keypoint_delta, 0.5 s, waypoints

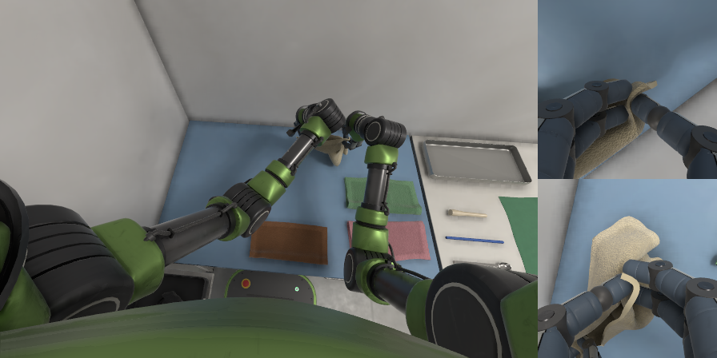R 274 679 502, 3 95 30, 38 27 -89, 0, tips 0 -5 141, 12 5 144, -12 7 144. L 129 717 539, 2 99 14, -56 -11 82, 0, tips 0 11 144, 12 -5 146, -12 -6 146. Base. Head 6 63. Camera 1612, 0 89 45, 100 0 0

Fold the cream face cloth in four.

R484480492501497509500498509t500520487i500483491m500481490 L451455469496492523506493534t500471482i500523487m500522487 B500500500 E501500
